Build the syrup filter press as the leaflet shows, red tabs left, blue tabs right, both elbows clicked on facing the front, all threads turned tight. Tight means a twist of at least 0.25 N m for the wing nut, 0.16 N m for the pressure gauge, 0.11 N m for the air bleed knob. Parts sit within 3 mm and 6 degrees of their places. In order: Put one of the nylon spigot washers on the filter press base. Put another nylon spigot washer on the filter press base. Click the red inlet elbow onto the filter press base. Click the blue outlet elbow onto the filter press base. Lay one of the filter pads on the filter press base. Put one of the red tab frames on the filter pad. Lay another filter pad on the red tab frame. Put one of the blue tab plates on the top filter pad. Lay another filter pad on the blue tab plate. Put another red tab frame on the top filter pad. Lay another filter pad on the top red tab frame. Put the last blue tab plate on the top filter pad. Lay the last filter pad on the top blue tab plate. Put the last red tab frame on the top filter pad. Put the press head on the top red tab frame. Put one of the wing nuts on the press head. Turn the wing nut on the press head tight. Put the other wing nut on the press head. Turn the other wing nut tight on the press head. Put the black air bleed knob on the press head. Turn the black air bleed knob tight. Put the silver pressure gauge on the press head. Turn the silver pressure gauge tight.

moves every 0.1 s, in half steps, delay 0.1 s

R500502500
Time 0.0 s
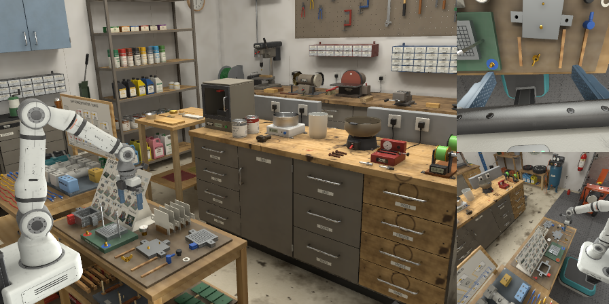C517 R392676654501600500576500436110e327566612

B499500503
B497500510
B494500521
B491500535
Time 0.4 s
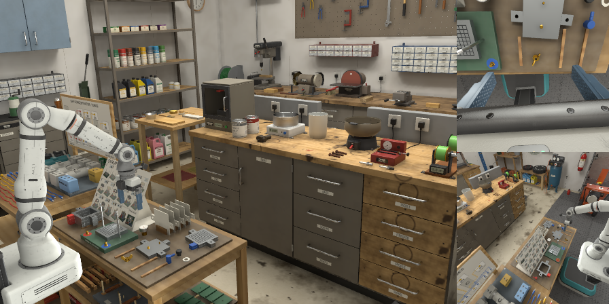C517 R390676654501600500577500436110e326566611

R497502500 B489500549
B486500562
B483500575
R500502500 B481500586
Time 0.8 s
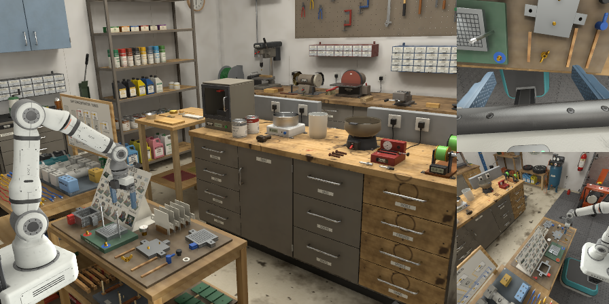C517 R380676658501600500584500445110e321566609

B480500597
R498502503 B478500606
B476499615
B476500620
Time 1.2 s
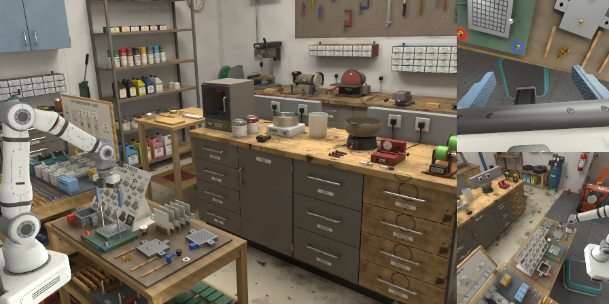C517 R362676663501600500592500462110e313566604

R498504503500498500500 B476500626
B475498630
R504500495 B477500630
B478500629
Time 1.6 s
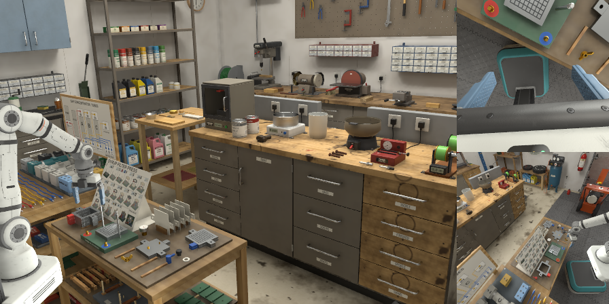C517 R336676667500600501599500486110e303566598

B476496621
B478499611
B481502603
B481498592
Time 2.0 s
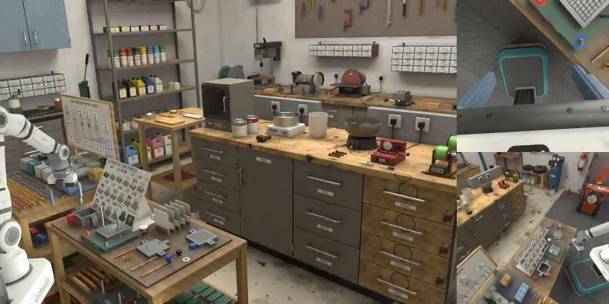C517 R311677666501600500600499509110e296566590

R512500494 B484499582
B487501572
R495504504 B489499559
B492500547
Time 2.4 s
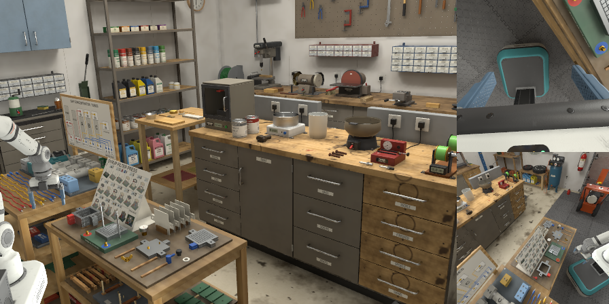C517 R299677662501600500598499522110e293566586

R502502501500502500500 B496501532
B496500516
R506502499 B492500500
B485500481
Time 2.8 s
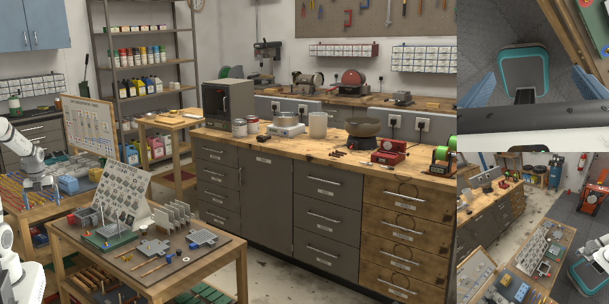C517 R295676660500600500597500526110e292566583

B478501462
R504500498 B472501445
B466501430
R502502497 B462501418
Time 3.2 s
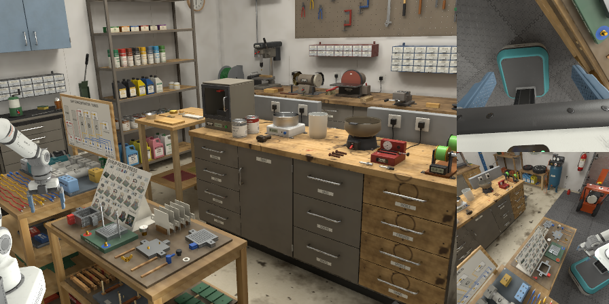C517 R306676651500600501598500517110e296566576

B459501410
B457501400
B457501394
R500502500 B460501392
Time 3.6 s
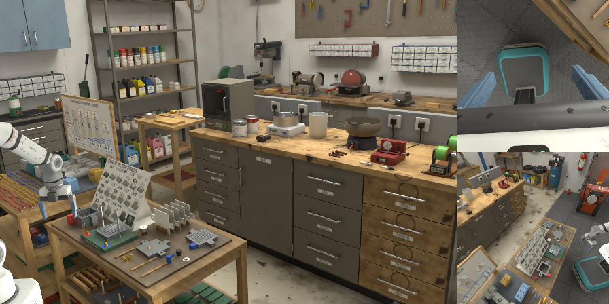C517 R329676626500600501600500497110e303566554

R503502502500502500500 B462502391
B465504397
B470503408
B476503420
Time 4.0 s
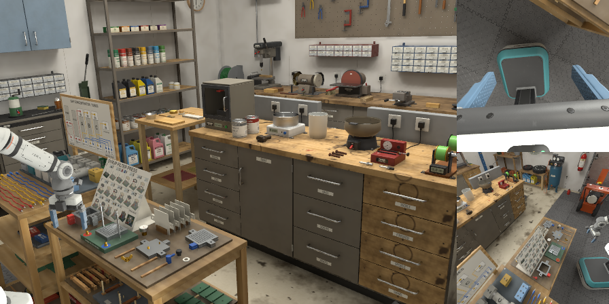C517 R349676602501600501597500475110e308566537

R500506503 B480505441
B488504461
R500504503500498500500 B497504476
R502504504 B506505482
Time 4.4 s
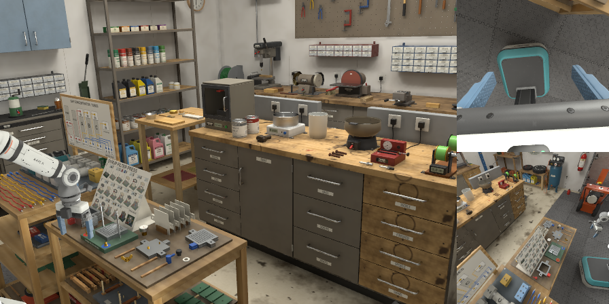C517 R357677591500600501594500465110e310566530

B515505475
B524504460
B533503442
B541501424
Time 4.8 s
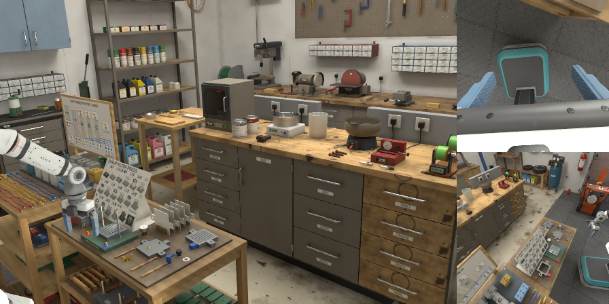C517 R362676598501600501593500463110e314566538

B547500410
B550498402
R503502500 B552497398
B551495398
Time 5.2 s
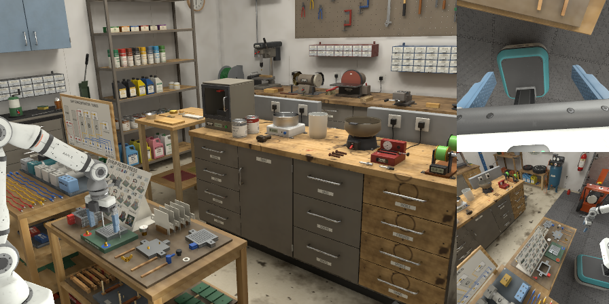C517 R383676605501600501586500449110e326566553

B549494405
B543493413
B536491429
B527490448
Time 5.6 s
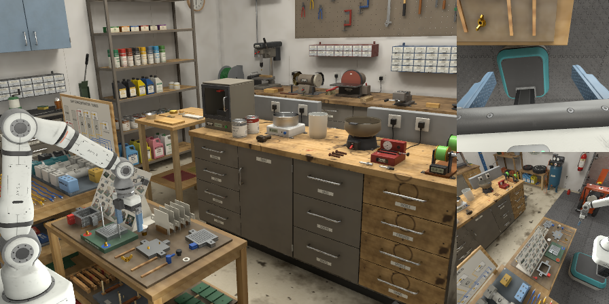C517 R407676604501600500574500433110e340566564

R496502499 B518488470
hold
R499502502
hold
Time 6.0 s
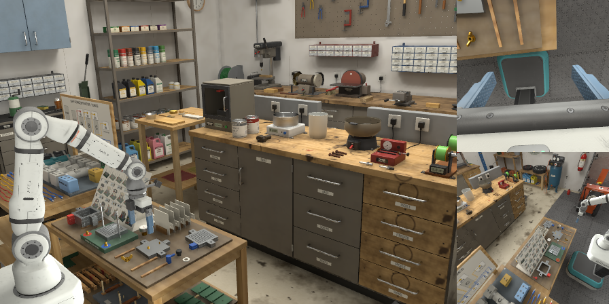C517 R412677602501600500570500429110e344566567

hold
hold
hold
hold
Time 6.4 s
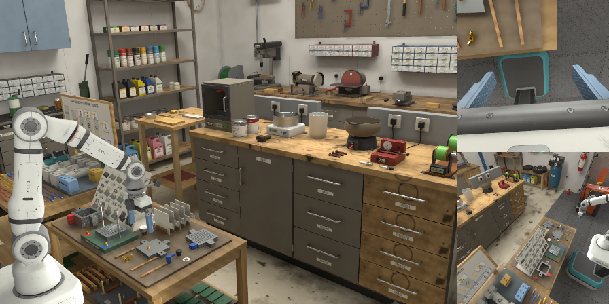C517 R412676603501600500570500429110e344566567

B501500500
B507500501
B519500503
B530500505
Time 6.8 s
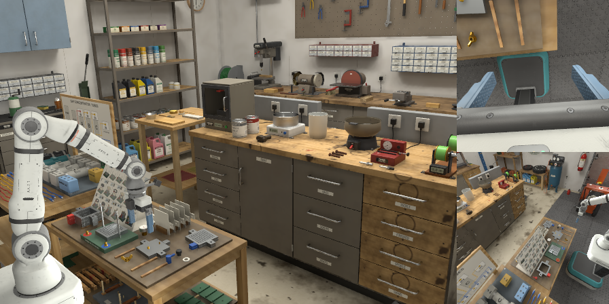C517 R414676604501600501570500429110e346566569

B536501508
B537501511
B532501512
B522501513
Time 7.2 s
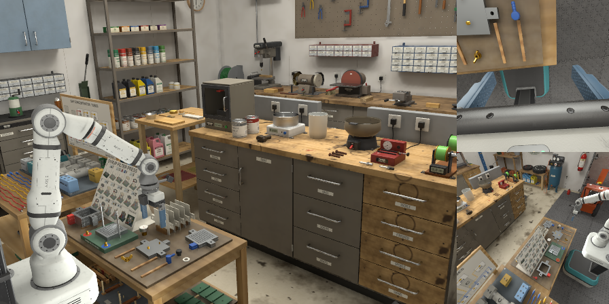C517 R425677615501600500570500429110e356566579

hold
hold
hold
hold
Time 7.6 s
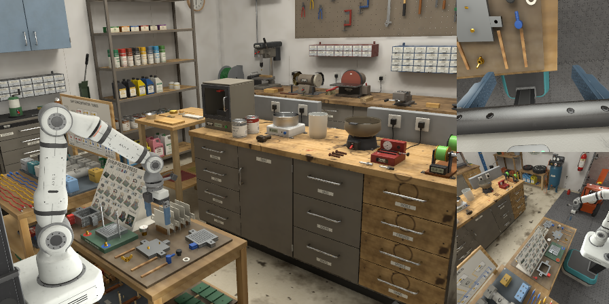C517 R426676618501600500571500430110e358566581

hold
hold
hold
hold
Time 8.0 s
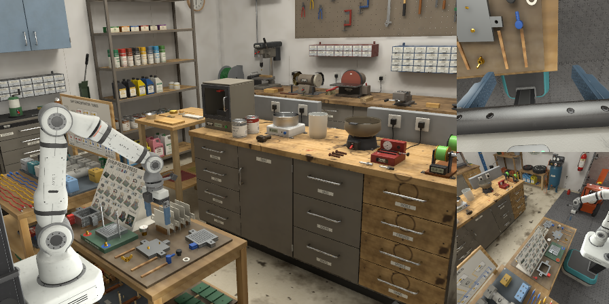C517 R426676618501600500571500430110e358566581

B500500500
R500508500e497506498
R500524500e497522498
R500540500e497538498
R500546500e497544498
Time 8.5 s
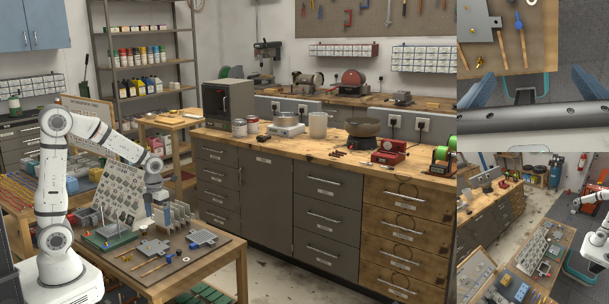C517 R426678618501600500571500430110e358568581

R500542500e497540498
R500528500e497528498
hold
hold
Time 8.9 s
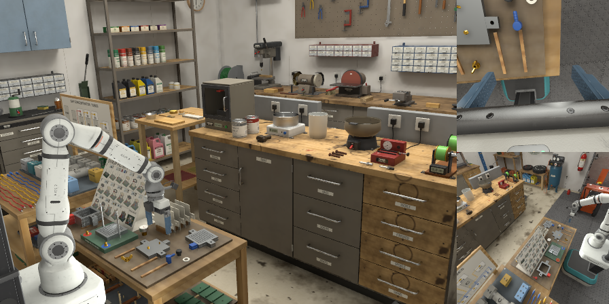C517 R426686618501600500571500430110e358577581

hold
hold
hold
R513520512500500500460
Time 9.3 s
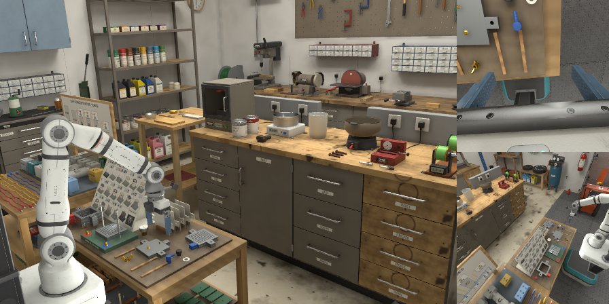C517 R426686618501600500571500430110e358576581

R528542526500500500460
R544562541500500500460
R552570547500500500460
R554576551500500500460
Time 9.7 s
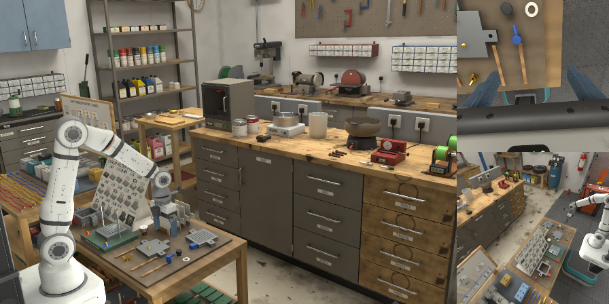C517 R433695624501600500571500430093e367579587

R556578552500500500460
R553578550500498500462
R549576544
R533570530
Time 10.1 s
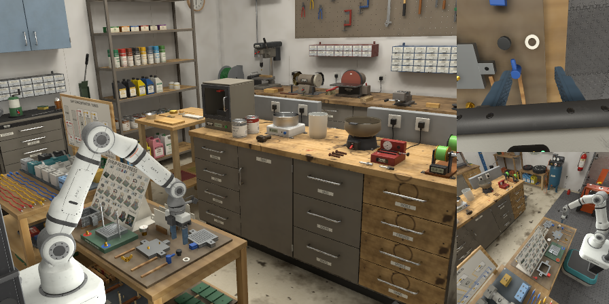C517 R445713635500600500572500431053e389590601

R516556515
R502532504
hold
R500502500
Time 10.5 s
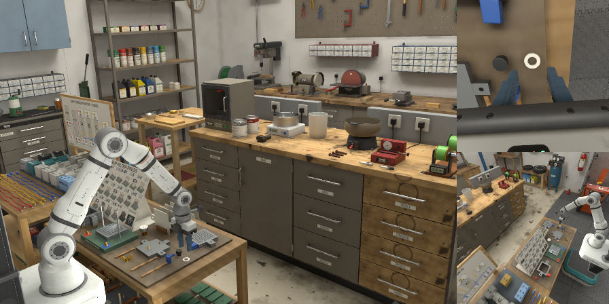C517 R447720637500600500572500431042e394594604

hold
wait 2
R500520500
R500540500
R499558502
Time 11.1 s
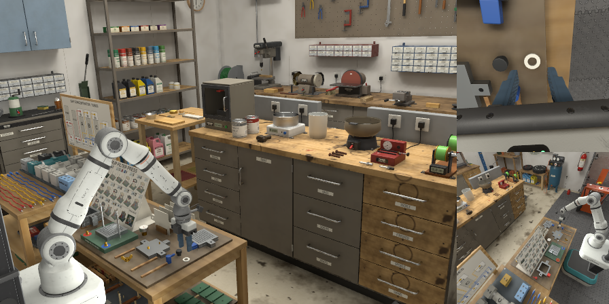C517 R447723637500600500572500431042e396596605

R499560502
R498548499
R498532499
R498516499
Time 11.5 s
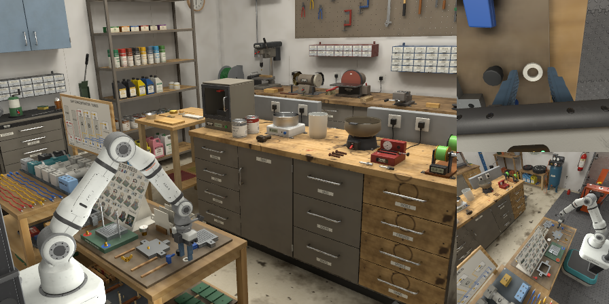C517 R447733637500600500572500431042e401601609

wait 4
R500504500
hold
hold
R500506500499500502495
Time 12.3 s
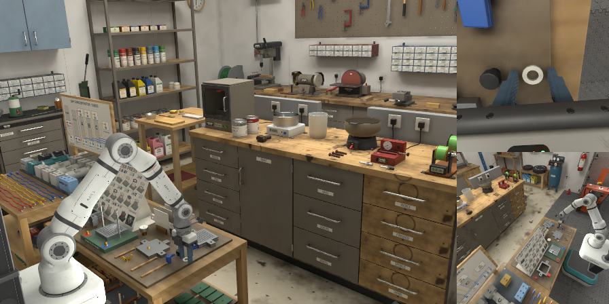C517 R447734637500600500572500431042e401601609

hold
hold
R500506500500500500495
hold
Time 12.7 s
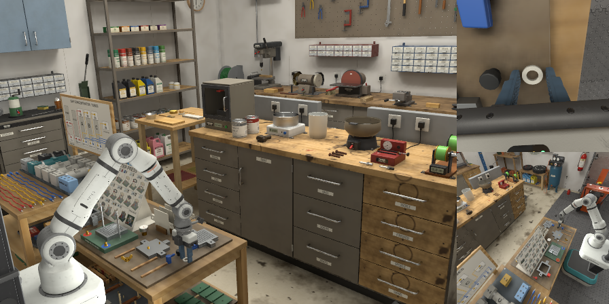C517 R447734637500600500572500430033e401601609

R500506500500500500495
hold
R500506500500500500495
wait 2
R500492500
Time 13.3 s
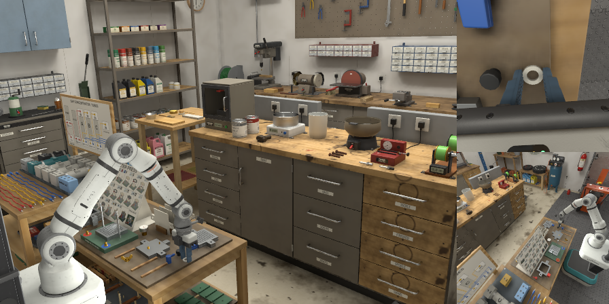C517 R447734637500600500572500430028e401601609

R500470500
R481452506500498500500
R449448514500494500500
R418456523500490500500
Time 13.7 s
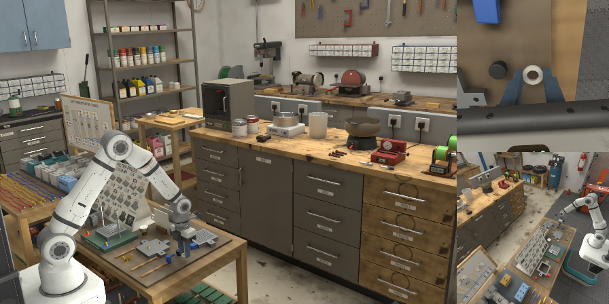C517 R445727638500600500573500431028e397598607

R401464528500488500500
R396474529502488501500
R394482531500488503500
R392490531499488502500
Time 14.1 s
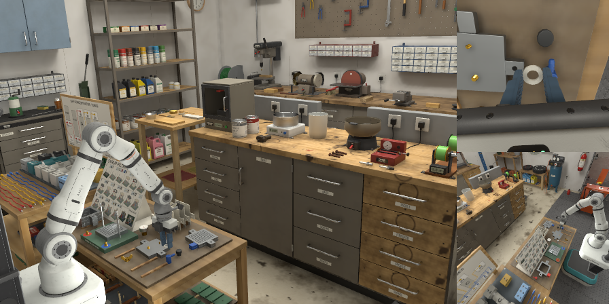C517 R424720644501600500578500437028e383589607

R390494533499490502500
R390498533502490501500
R392500531502488501500
R392502531502488501500
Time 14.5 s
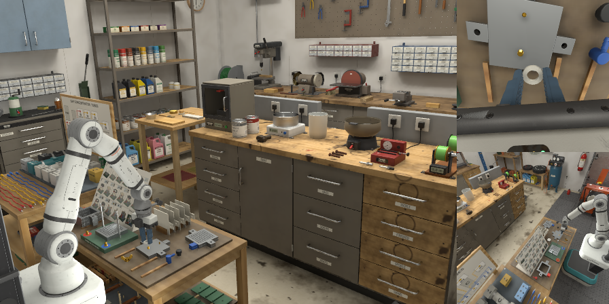C517 R399718652500600500583500445028e368585608

R390502533500488500500
R390502533499488502500
R390502533500488503500
R392502531500490503500
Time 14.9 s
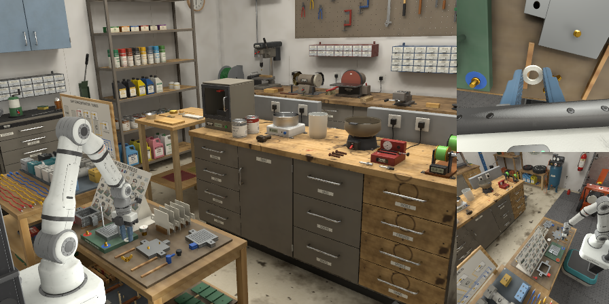C517 R376718659500600500588499452028e358583611

R390502533502490501500
R406508529500490500500
R432520521500492500500
R462524514500496503500
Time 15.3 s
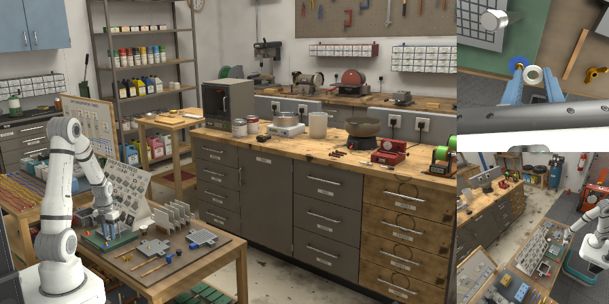C517 R357720664501600499591499458028e350584615

R484514508500498503500
R496504502
hold
hold
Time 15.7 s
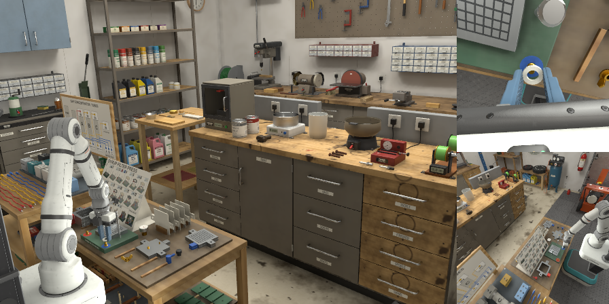C517 R355721665500600500591500459028e349585617

R497518500
R496532499
R496538499
R498532499
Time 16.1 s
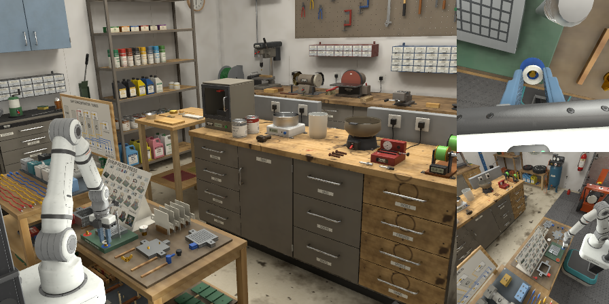C517 R354726665500600499591500459028e349587621

R498520499
hold
R500504500
hold
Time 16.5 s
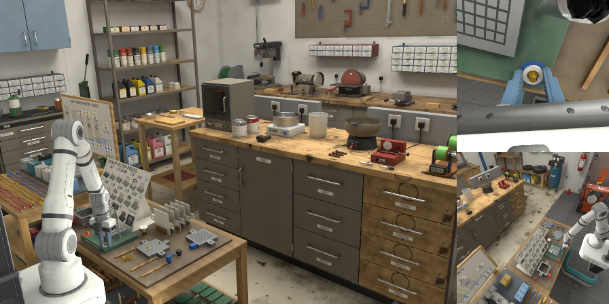C517 R354728665500600500591500459028e349588623

R500502500500500500514
hold
hold
hold
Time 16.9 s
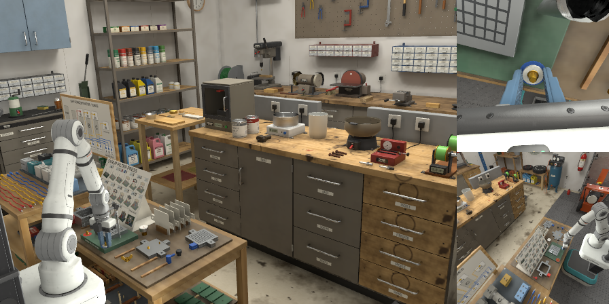C517 R354728665500600500591500459038e349588623

hold
hold
R500498500
R500480500
R503458500501498498500
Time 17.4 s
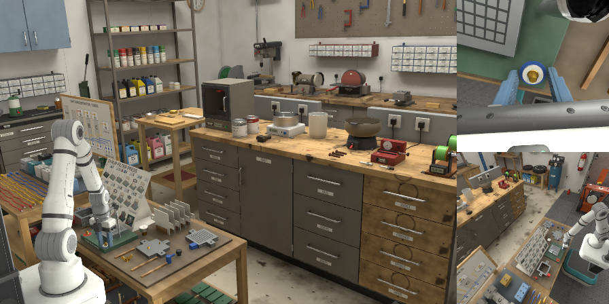C517 R354728665500600500591500459042e349587621

R520444493503492500500
R542440484502486501500
R566444482500482503500
R580450493503480502500
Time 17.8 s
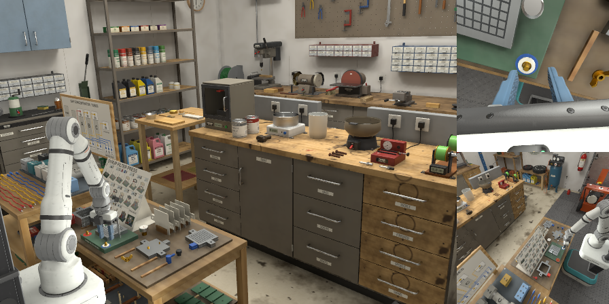C517 R358717664500600501593501464042e350583612

R586460522503478502500
R583470550503478502500
R576478572502478501500
R569482582503478500500
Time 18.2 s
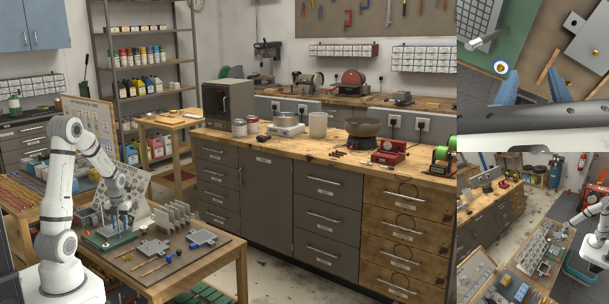C517 R377707669497600503598504480042e358583609

R565484586504478501500
R564486588504476501500
R564486588506476502500
R563486590506476502500
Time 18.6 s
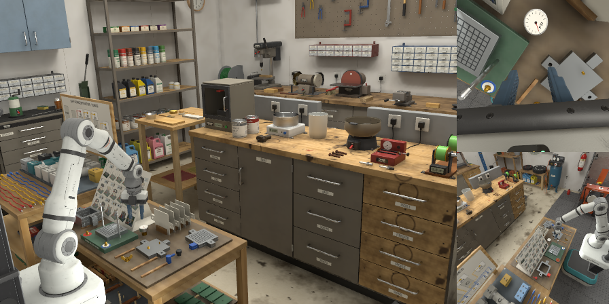C517 R389704684496600504600504495042e363587617

R561486588507478500500
R563486590506478499500
R561486588507476500500
R563486590507476500500
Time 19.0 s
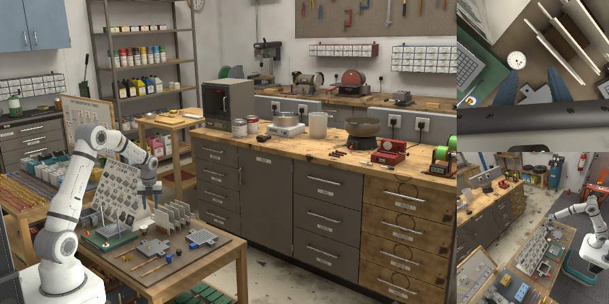C517 R404700705494600507599505514042e373598630

R563488590507476500500
R560490590507476500500
R555500594507474500500
R546510595510474500500
